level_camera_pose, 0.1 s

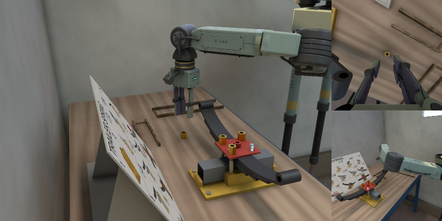R 51 413 977, -1 100 0, -67 0 74, 34. Base. Camera 515, -1 39 92, 100 3 0
R513603494499600500433500574034 B500500500

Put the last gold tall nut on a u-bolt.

R512608495499600500431500572034
